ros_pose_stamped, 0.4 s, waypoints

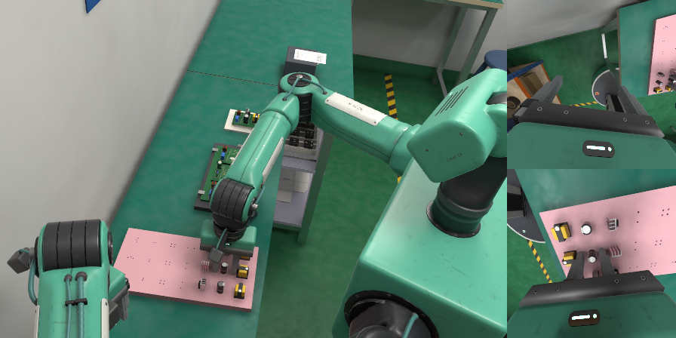R 420 18 30, 0 0 -100, 91 42 0, 29. L 439 376 223, 0 0 -100, 0 -100 0, 110. Camera 109 632 915, 31 -69 -65, -86 -49 11
right_pose: {position: {x: 0.4201, y: 0.0177, z: 0.0302}, orientation: {x: 0.541, y: 0.841, z: 0.002, w: 0.000}}
right_gripper: {position: 0.0289}
left_pose: {position: {x: 0.4395, y: 0.3763, z: 0.2232}, orientation: {x: 1.000, y: 0.000, z: -0.001, w: 0.000}}
left_gripper: {position: 0.1100}

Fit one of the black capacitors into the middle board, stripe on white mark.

right_pose: {position: {x: 0.4203, y: 0.0177, z: 0.0306}, orientation: {x: 0.541, y: 0.841, z: 0.002, w: 0.000}}
right_gripper: {position: 0.0000}
left_pose: {position: {x: 0.4395, y: 0.3762, z: 0.2232}, orientation: {x: 1.000, y: 0.000, z: 0.000, w: 0.000}}
